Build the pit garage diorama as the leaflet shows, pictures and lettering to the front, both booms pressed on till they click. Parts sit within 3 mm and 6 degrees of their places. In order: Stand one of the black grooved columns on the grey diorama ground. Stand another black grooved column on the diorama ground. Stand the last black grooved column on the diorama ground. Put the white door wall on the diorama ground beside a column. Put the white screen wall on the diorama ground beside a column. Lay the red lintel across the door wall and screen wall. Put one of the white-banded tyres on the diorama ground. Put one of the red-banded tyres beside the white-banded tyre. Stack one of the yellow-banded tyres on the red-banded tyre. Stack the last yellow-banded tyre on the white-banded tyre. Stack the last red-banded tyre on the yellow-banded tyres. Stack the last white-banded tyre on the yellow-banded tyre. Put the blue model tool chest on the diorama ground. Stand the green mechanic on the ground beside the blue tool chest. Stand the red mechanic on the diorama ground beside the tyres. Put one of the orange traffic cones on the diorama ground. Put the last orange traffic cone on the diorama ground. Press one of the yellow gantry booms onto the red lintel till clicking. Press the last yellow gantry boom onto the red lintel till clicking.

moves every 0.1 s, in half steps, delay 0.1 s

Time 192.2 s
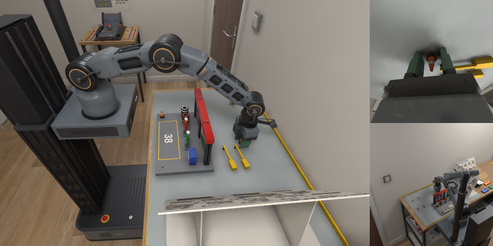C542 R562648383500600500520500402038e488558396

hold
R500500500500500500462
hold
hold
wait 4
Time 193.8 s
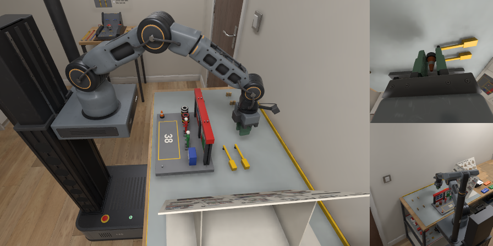C542 R558627382507600499519497402021e479539397

R410404461496506489500
R399422453496508489500
R390440449496510489500
R382466444495514491500
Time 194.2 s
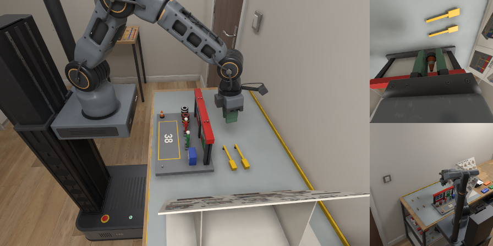C542 R539606374516599496515493401021e458518397

R380496443495516496500
R384530443499518503500
R390562446502518508500
R399584453504518511500
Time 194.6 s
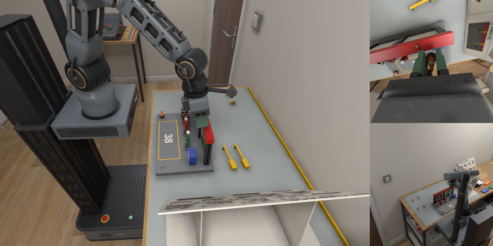C542 R513605362520598491503491400021e440508397

R404598459506516515500
R413604463508516518500
R424604466510516518500
R438588475510514515500
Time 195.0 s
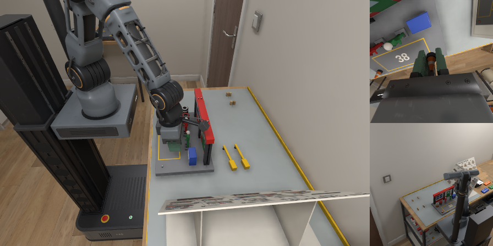C542 R493624353509599494491495400021e443511388

R456564483508510510500
R475538491504506507500
R489516497
hold
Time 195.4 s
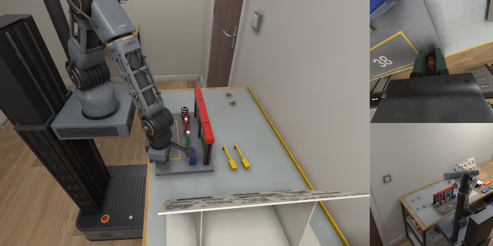C542 R483639349501600500484500401021e448517379

hold
hold
R502502499
R502506499
R500508500
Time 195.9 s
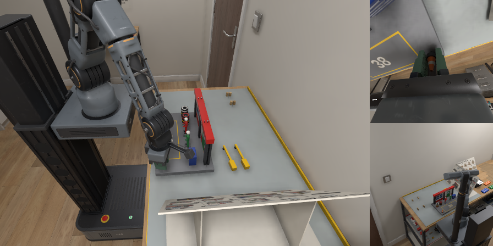C542 R483640349500600500484500401021e449518379

R500508500
R500508500
R500510500
R500510500
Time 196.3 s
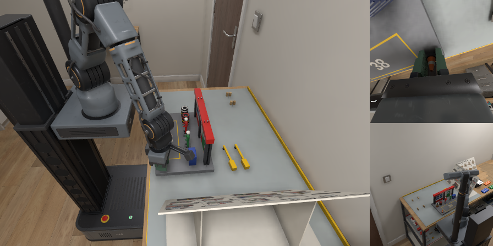C542 R483642349500600500484500401021e450519378

R500508500
R500506500
hold
hold
R500500500
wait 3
